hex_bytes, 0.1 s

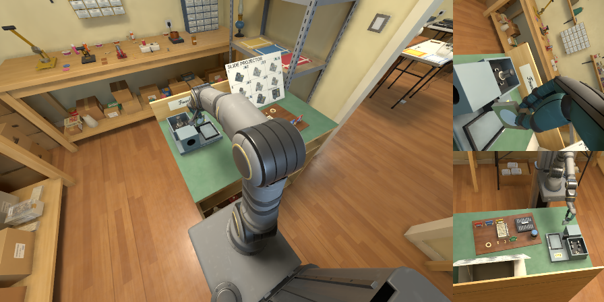R -123 431 536, 16 94 29, -70 -10 70, 5, tips 13 31 105, 19 49 106, 6 48 106. Base. Camera 641, 0 79 62, 100 0 0

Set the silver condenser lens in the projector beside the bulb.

8639248347CF810876FFF800800800800800800800800800800800800
